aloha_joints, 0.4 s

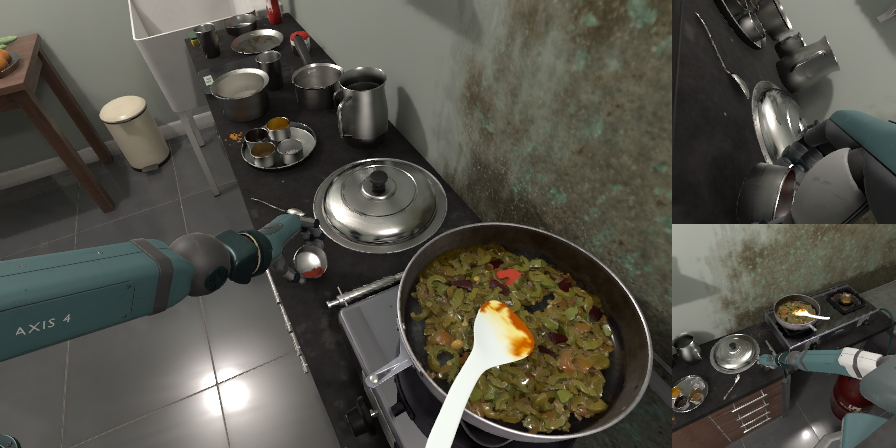R joints -74 24 102 1 -23, 233 619 51, 31 22 -93, -5 98 21, 50, tips 15 11 124, 21 76 125, 4 76 125. Torso joints 477. Camera 482 286 589, -32 58 -74, 92 38 -10
[-1.297, 0.420, 1.787, 0.022, -0.402, 0.53, 0.015, 0.011, 0.124, 0.021, 0.076, 0.125, 0.004, 0.076, 0.125, 0.477]

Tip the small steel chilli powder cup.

[-1.274, 0.421, 1.761, 0.067, -0.132, 0.37, 0.016, 0.032, 0.121, 0.020, 0.062, 0.122, 0.004, 0.068, 0.123, 0.477]
